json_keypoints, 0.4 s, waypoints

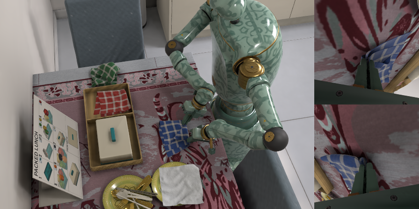R 353 187 29, 49 12 -86, -87 0 -49, 2. L 351 296 31, 48 -33 -81, 86 1 50, 3. Base. Camera 675 1277 1629, -10 -61 -79, -98 19 -1
{"right": {"points": [294.4, 172.8, 132.5, 362.8, 186.9, 34.3, 343.3, 187.0, 23.3]}, "left": {"points": [293.4, 336.0, 128.2, 360.6, 296.1, 36.4, 340.8, 296.0, 24.9]}, "base": [0.0, 0.0, 0.000]}

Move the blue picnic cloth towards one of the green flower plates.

{"right": {"points": [294.8, 173.0, 132.1, 372.7, 187.1, 39.3, 334.1, 187.2, 17.5]}, "left": {"points": [293.9, 336.2, 127.8, 370.0, 296.4, 41.2, 332.2, 296.1, 19.1]}, "base": [0.0, -0.2, 0.000]}
